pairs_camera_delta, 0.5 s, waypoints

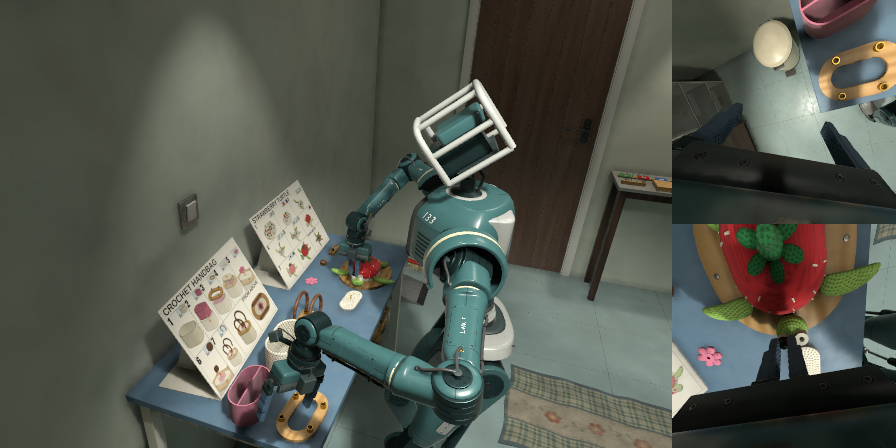R 67 177 1748, -3 89 46, 94 18 -30, 11. L -110 397 1025, -31 89 33, 76 2 65, 110. Base. Camera 1003, 2 -90 -45

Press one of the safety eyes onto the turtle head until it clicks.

R: position x=+1 y=+0 z=+1 rotation rx=-0.2 ry=+0.2 rz=-0.4 grip=-11 | L: position x=-1 y=+0 z=+1 rotation rx=-0.1 ry=+0.0 rz=-0.1 | base forward=+0 left=+0 turn_left=+0.0
